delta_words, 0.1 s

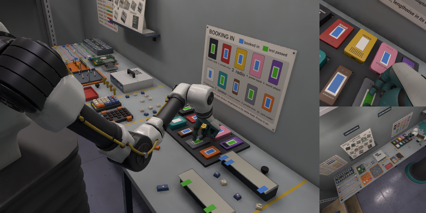R 158 598 823, -31 95 0, 83 28 48, 8, tips 15 29 125, 16 61 124, 7 44 74, -10 40 66, -21 39 59. Base. Camera 634, 0 49 87, 100 -1 0

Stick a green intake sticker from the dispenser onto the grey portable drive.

R left 5 up 2 near 4 tipnear 1 tipleft 1 open 2t500500500i499505502m500500500r500500500l500500500 B500500500
